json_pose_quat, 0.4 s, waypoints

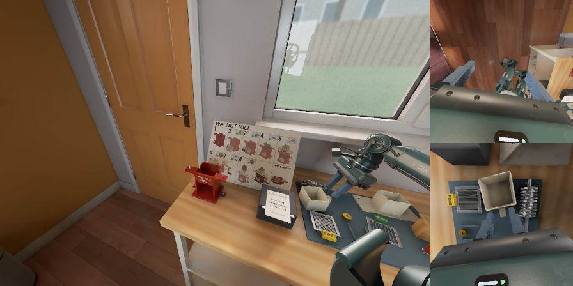R 316 -584 89, 16 29 -94, 88 -47 0, 33. L 268 469 426, 0 0 -100, 50 -87 0, 110. Base. Head -21 29. Camera 114 -33 500, 82 -32 -48, -36 -93 0
{"right": {"position": [0.316, -0.584, 0.089], "rotation": [0.085, -0.846, -0.506, -0.143], "gripper": 0.033}, "left": {"position": [0.268, 0.469, 0.426], "rotation": [0.001, 0.966, 0.258, 0.001], "gripper": 0.110}, "base": [0.000, 0.000, 0.000], "head": [-0.370, 0.498]}

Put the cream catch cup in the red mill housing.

{"right": {"position": [0.316, -0.584, 0.046], "rotation": [0.085, -0.846, -0.507, -0.143]}}
